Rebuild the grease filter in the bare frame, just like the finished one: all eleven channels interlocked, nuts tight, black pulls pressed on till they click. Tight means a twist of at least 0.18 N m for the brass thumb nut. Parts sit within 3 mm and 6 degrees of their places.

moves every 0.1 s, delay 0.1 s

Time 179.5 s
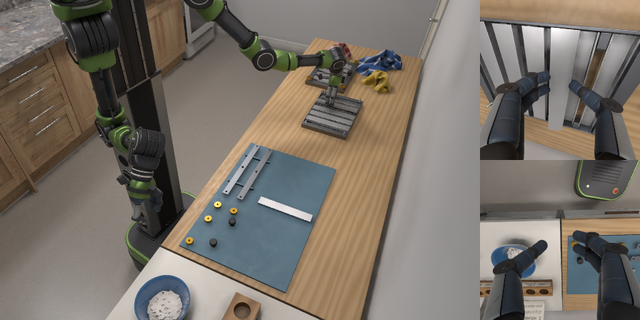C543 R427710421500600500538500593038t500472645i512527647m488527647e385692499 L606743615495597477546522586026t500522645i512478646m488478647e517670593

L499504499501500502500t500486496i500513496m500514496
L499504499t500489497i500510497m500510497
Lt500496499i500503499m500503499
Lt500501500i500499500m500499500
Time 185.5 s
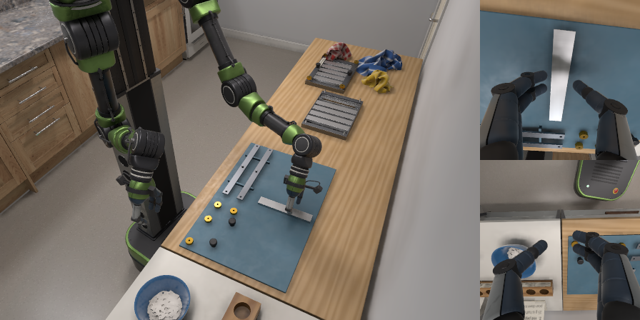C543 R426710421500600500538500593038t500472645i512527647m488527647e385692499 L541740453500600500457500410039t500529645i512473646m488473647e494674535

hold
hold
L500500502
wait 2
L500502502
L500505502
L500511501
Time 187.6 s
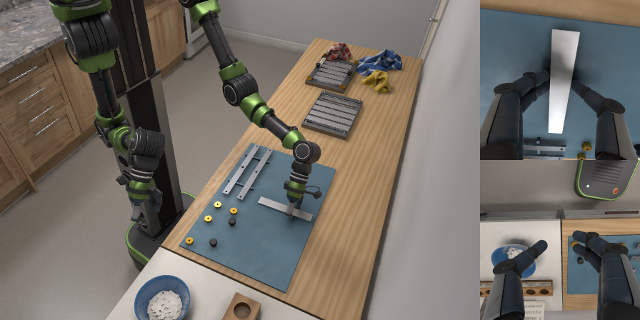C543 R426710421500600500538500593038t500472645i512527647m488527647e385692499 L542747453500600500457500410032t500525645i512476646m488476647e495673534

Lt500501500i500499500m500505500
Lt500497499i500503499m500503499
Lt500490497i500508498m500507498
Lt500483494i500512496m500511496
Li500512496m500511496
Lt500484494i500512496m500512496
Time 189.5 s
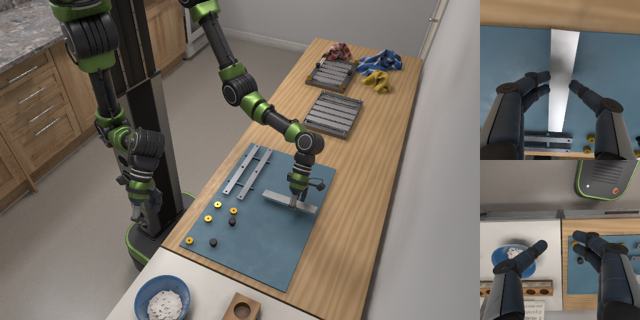C543 R426710421500600500538500593038t500472645i512527647m488527647e385692499 L547738456505600500451503413026t500522645i512478646m488478646e495674536

L557466539504523483500
L560469543504526482500
L561472546505529482500
L561478549505531482500
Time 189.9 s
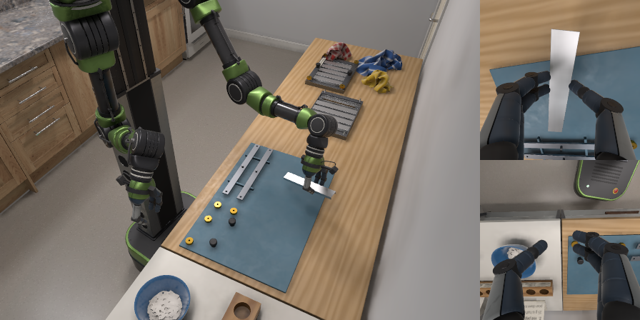C543 R426710421500600500538500593038t500472645i512527647m488527647e385692499 L564727467523597500434515427026t500522645i512478646m488478646e499673539

L561484552506533483500
L559491555506535484500
L557496558506537485500
L554500561506539486500
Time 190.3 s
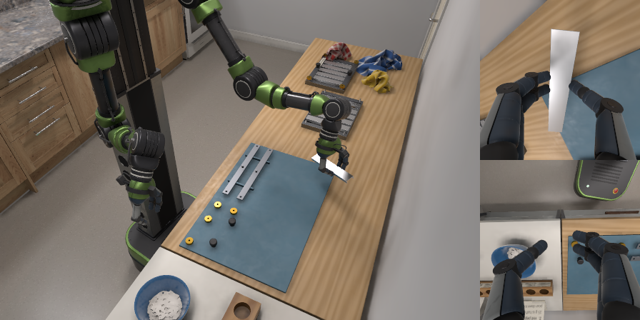C543 R426710421500600500538500593038t500472645i512527647m488527647e385692499 L584722482540591494418533454026t500522645i512478646m488478646e506672544

L551502564506540487500
L546503567506541488500
L541505569506542489500
L536506571506543490500
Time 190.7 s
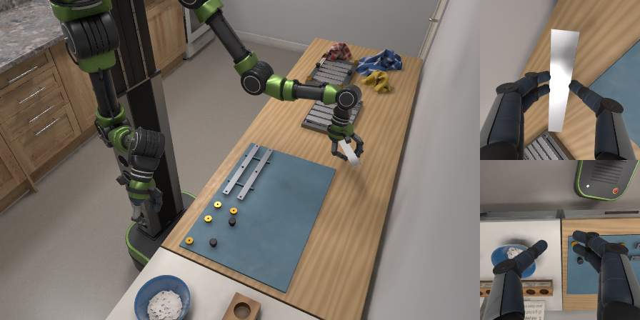C543 R426710421500600500538500593038t500472645i512527647m488527647e385692499 L601722501547586480412547493026t500522645i512478646m488478646e512671551

L531507573506543491500
L526508575507543491500
L522508577507543492500
L518507579508542492500
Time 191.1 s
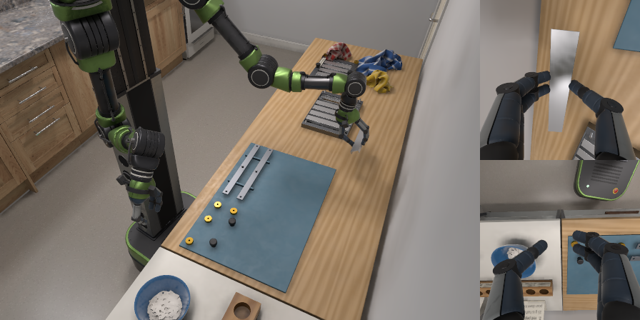C543 R426710421500600500538500593038t500472645i512527647m488527647e385692499 L612724523543583464424555534026t500522645i512478646m488478646e517669561

L514506581509542493500
L509504582510541493500
L506501583511540494500
L502500583512538495500
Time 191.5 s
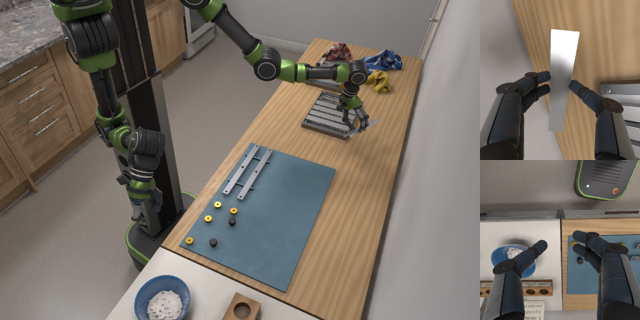C543 R427710421500600500538500593038t500472645i512527647m488527647e385692499 L617727547531583454452556567026t500522645i512478646m488478646e522667571

L500498583513536496500
L497498583513535496500
L496497582514534497500
L494500582515533498500
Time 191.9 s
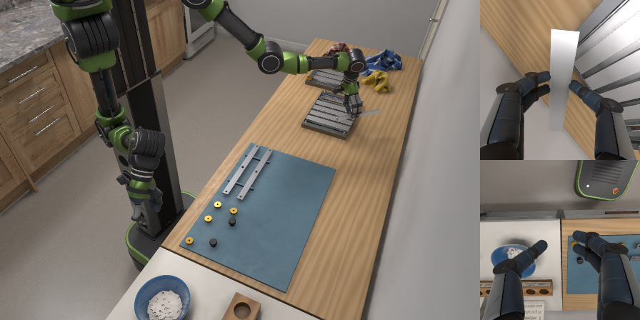C543 R427710421500600500538500593038t500472645i512527647m488527647e385692499 L618727573517587454486548587026t500522645i512478646m488478646e524665580

L492503581516531499500
L490508580517530501500
L490512578517528501500
L489517573516526502500
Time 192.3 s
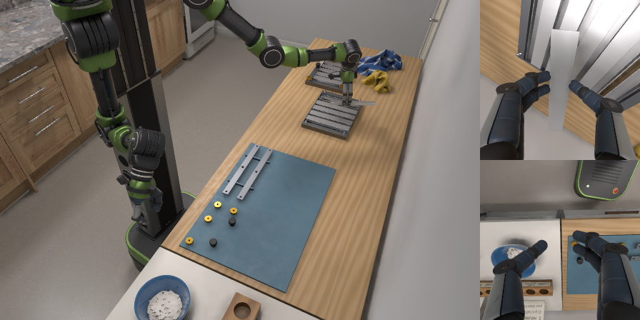C543 R427710421500600500538500593038t500472645i512527647m488527647e385692499 L616728599504594465518534592026t500522645i512478646m488478646e525664588

L490521565515522502500
L491523551512517502500
L493523536509512501500
L495518521506508500500
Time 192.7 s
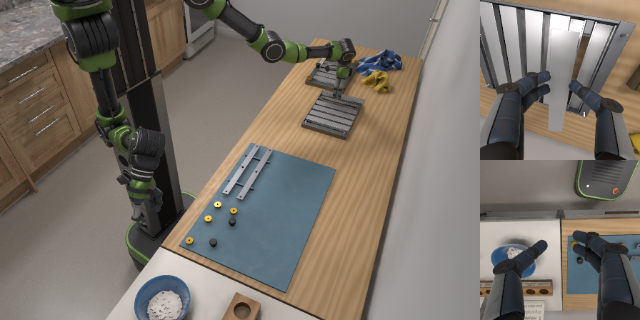C543 R427710421500600500538500593038t500472645i512527647m488527647e385692499 L613735620494598481540520589026t500522645i512478646m488478646e526661595

L497514510
hold
hold
hold
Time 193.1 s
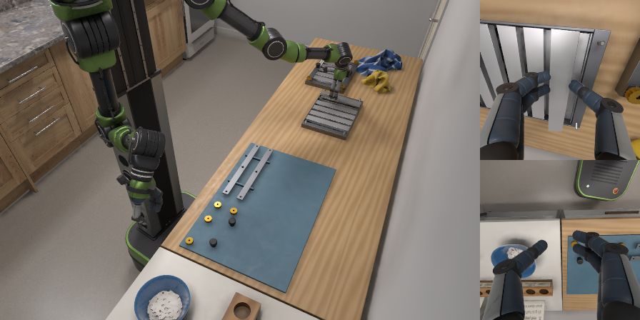C543 R427710421500600500538500593038t500472645i512527647m488527647e385692499 L612740626492599486546516587026t500522645i512478646m488478646e527660597

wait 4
L498498499
L498498498
hold
L498498499
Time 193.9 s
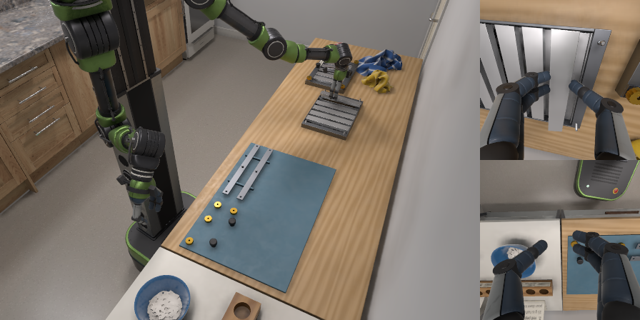C543 R427710421500600500538500593038t500472645i512527647m488527647e385692499 L612740626493599486546516587026t500522645i512478646m488478646e527660596

hold
hold
L498501499498499497500
L497503499497499494500
L496505499497499494500
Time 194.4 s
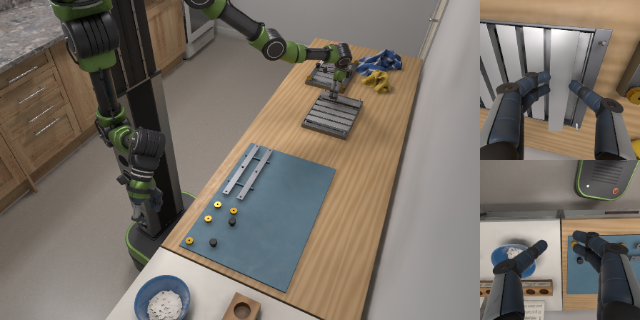C543 R427710421500600500538500593038t500472645i512527647m488527647e385692499 L612740625493599486546516587026t500522645i512478646m488478646e526660596

L496505499498499495500
L496504500
L497502500499500499500
L497501500500500501500
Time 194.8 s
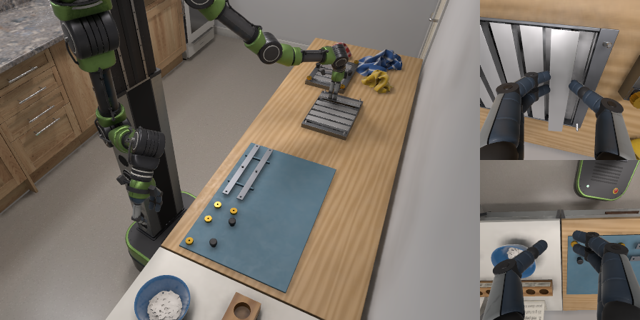C543 R426710421500600500538500593038t500472645i512527647m488527647e385692499 L611742625499599483546515587026t500522645i512478646m488478646e523664596

L498501500501500502500
L499502500502500503500
L499503500
L499503500501500502500
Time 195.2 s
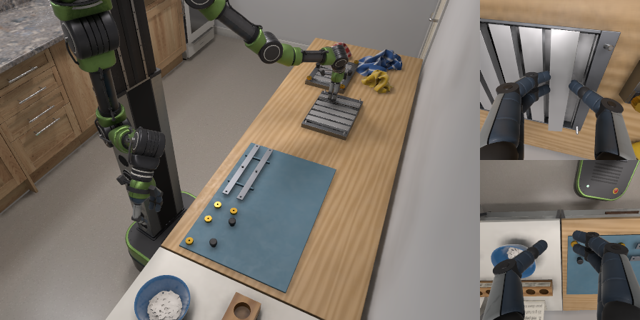C543 R427710421500600500538500593038t500472645i512527647m488527647e385692499 L611743625497599484546516587026t500522645i512478646m488478646e524663596

L499503500t500489497i500510497m500510497
Lt500496499i500503499m500503499
L499500499t500501500i500499500m500499500
Lt500502500i500498500m500498500
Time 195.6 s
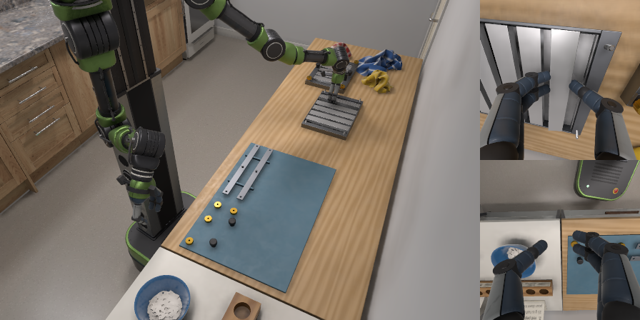C543 R427710421500600500538500593038t500472645i512527647m488527647e385692499 L611745625495599485546516588027t500523645i512478646m488478646e526661597

Lt500502500i500498500m500498500
hold
Lt500501500m500498500
Lt500501500i500499500
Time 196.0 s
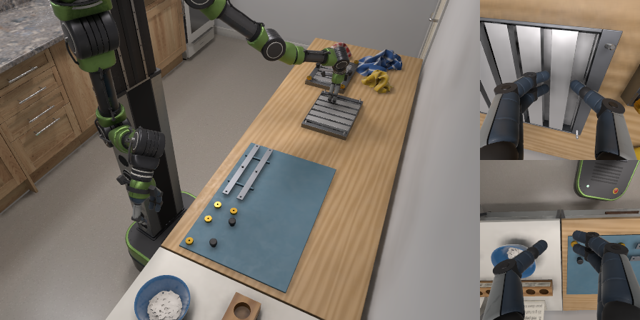C543 R427710421500600500538500593038t500472645i512527647m488527647e385692499 L611745625495599485546516588032t500525645i512476646m488476646e526661597

Lt500502500i500499500
Li500499500
Li500499500
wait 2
L498497500
L498494500
L498488499
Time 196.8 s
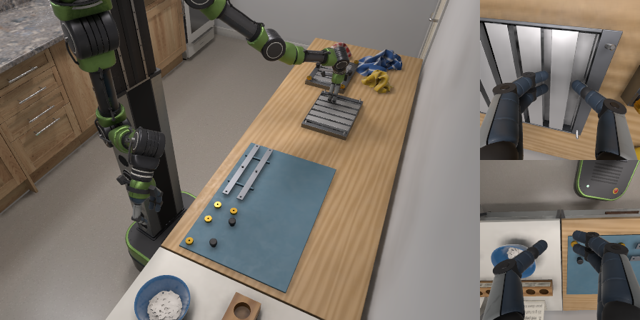C543 R427710421500600500538500593038t500472645i512527647m488527647e385692499 L611745625495599485546516588035t500527645i512474646m488475646e526661597

L497481498500501500500t500498500i500502500m500502500
L492475491500504500500t500496499i500503499m500503499
L484470482501507499500t500498500i500502500m500502500
L473469468501511499500t500496499i500503499m500503499
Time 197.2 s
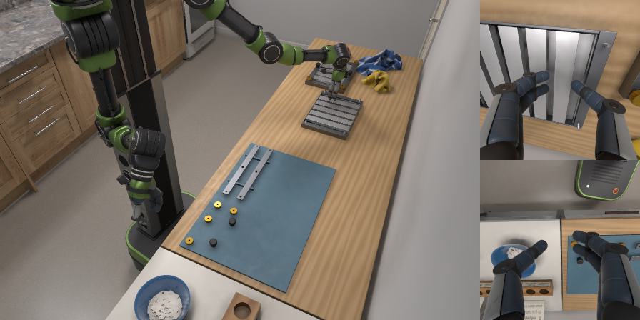C543 R427710421500600500538500593038t500472645i512527647m488527647e385692499 L610738623495599485548516586031t500524645i512476646m488477646e521666595

L463471456501515498500t500501501i500499501m500499501
L455475446501519499500t500496499i500503499m500503499
L450480440501521498500t500501501i500499501m500499501
L447485437501523498500
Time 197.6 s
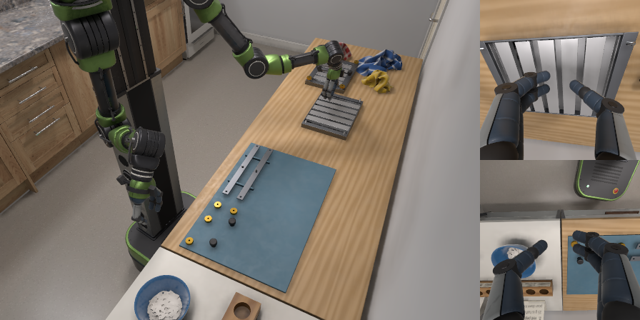C543 R426710421500600500538500593038t500472645i512527647m488527647e385692499 L600731611495599487560513579028t500523645i512477646m488478646e509677589

L446490435500523498500
L446493434500524499500
L446496434500523499500
L446498434501523499500
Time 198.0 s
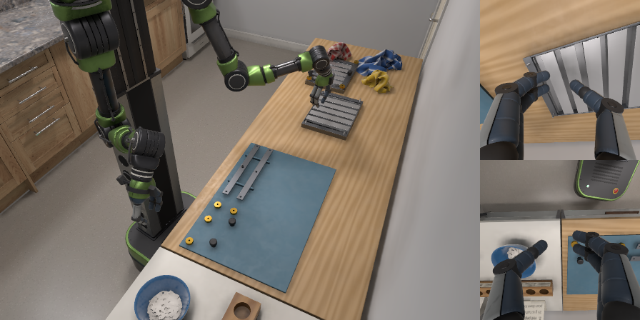C543 R426710421500600500538500593038t500472645i512527647m488527647e385692499 L584728591495599490578511562031t500524646i512476647m488476647e491687581

L445499435501523498500
L446499435501524498500
L446500435500524498500
L446500435500524498500
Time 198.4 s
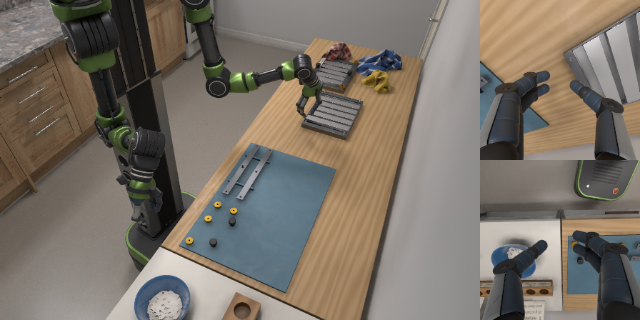C543 R426710421500600500538500593038t500472645i512527647m488527647e385692499 L568727571495600493591508541031t500524646i512476647m488476647e473691577

L446500435500523498500
L446500435501523498500
L447500435501523498500
L447500435500523498500
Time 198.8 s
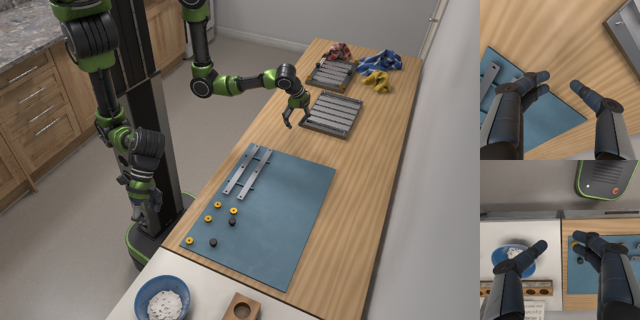C543 R426710421500600500538500593038t500472645i512527647m488527647e385692499 L551727550496600496598505517031t500524646i512476647m488476647e459693578

L447501435500523498500
L447502435500524499500
L446504435500524499500
L447506435500523498500
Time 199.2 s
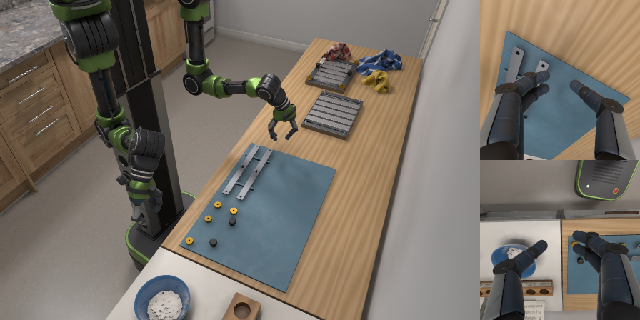C543 R426710421500600500538500593038t500472645i512527647m488527647e386692499 L535728530497600498600503492031t500524646i512476647m488476647e452692582

L447509436500523498500
L450513440500521498500
L455517446500520499500
L464520457500516499500
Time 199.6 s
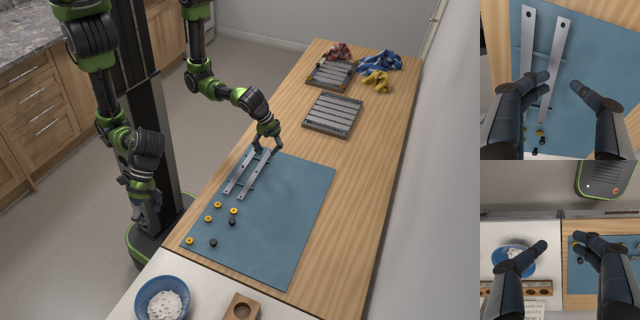C543 R426710421500600500538500593038t500472645i512527647m488527647e386692499 L520731511500600500595500469031t500524646i512476647m488476647e452692584

L474521469500511500500
L484519481500507500500
L492514491
L496509497
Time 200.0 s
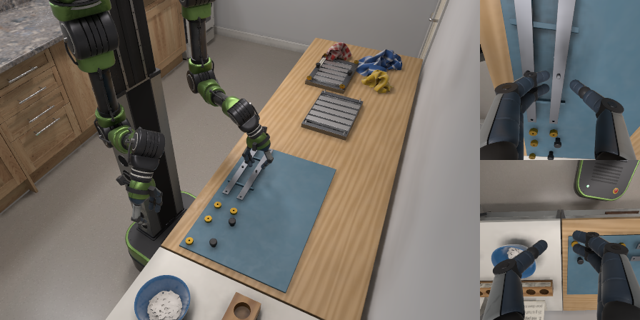C543 R426710421500600500538500593038t500472645i512527647m488527647e386692499 L512737501500600501590500457031t500524646i512476647m488476647e455692584

L498504499499500500500
hold
hold
hold
hold
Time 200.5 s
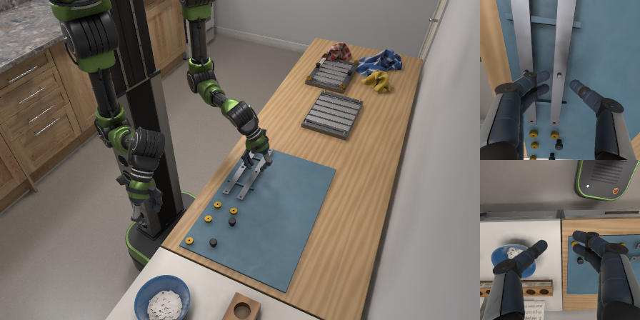C543 R426710421500600500538500593038t500472645i512527647m488527647e386692499 L511739500500600500590500457031t500524646i512476647m488476647e455692584

hold
L500500502
hold
L500500502
L500500502
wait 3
